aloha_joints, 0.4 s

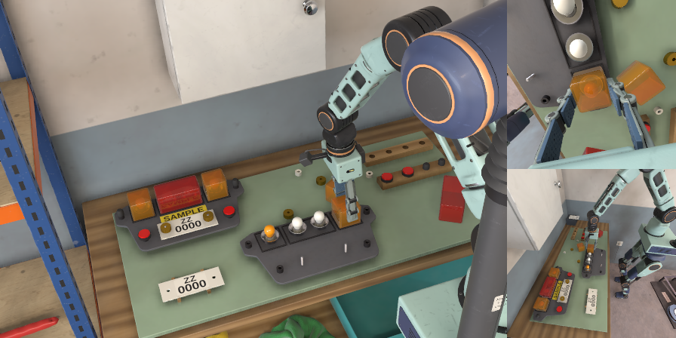R joints -13 41 0 106 -9 34 111, 501 88 79, 1 -9 -100, 100 0 1, 54. Torso joints 428. Base. Camera -565 561 1187, 74 -18 -64, -30 -95 -8
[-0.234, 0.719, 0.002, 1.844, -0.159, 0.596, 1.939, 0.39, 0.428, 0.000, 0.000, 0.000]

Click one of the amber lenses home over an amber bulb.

[-0.233, 0.754, 0.000, 1.832, -0.162, 0.576, 1.933, 0.32, 0.426, 0.000, 0.000, 0.000]
